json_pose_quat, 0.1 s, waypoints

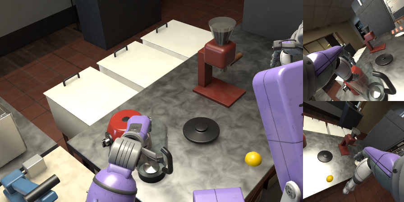R 482 -50 409, 0 0 -100, 100 0 0, 96, tips 15 -12 123, 21 106 124, 4 106 125, -13 107 122. L 452 345 240, 47 -7 -88, -87 13 -48, 31, tips 15 -24 124, 21 -70 125, 4 -70 125, -12 -71 122. Camera -298 280 977, 78 4 -62, -2 -100 -9
{"right": {"position": [0.482, -0.050, 0.409], "rotation": [0.000, 0.707, 0.707, 0.000], "gripper": 0.096, "thumb": [0.015, -0.012, 0.123], "index": [0.021, 0.106, 0.124], "middle": [0.004, 0.106, 0.125], "ring": [-0.013, 0.107, 0.122]}, "left": {"position": [0.452, 0.345, 0.240], "rotation": [0.160, -0.633, 0.734, -0.187], "gripper": 0.031, "thumb": [0.015, -0.024, 0.124], "index": [0.021, -0.070, 0.125], "middle": [0.004, -0.070, 0.125], "ring": [-0.012, -0.071, 0.122]}}

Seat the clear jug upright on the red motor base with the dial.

{"left": {"position": [0.445, 0.358, 0.209], "rotation": [0.160, -0.633, 0.735, -0.186], "thumb": [0.015, -0.024, 0.125]}}
